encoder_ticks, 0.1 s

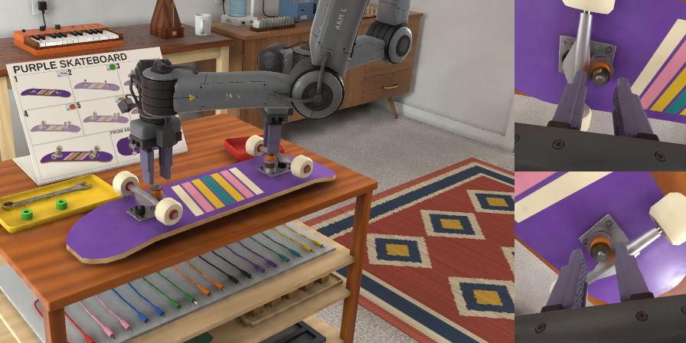R joints -2 8 -61 99 67 -93 143, 260 -24 855, -1 0 -100, 52 -85 0, 32. L joints 5 -2 18 87 -70 -94 -156, 418 265 864, 0 0 -100, -48 -88 0, 32. Torso joints 663. Base. Camera -157 1337 1411, 29 -87 -40, -94 -33 4
2028,2135,1359,3169,2805,993,3671,32,2106,2022,2250,3042,1248,978,274,32,663,0,0,2048

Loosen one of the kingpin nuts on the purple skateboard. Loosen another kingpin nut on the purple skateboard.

2004,2115,1391,3152,2795,1024,3649,32,2101,2065,2200,3017,1268,1029,300,32,663,0,0,2048
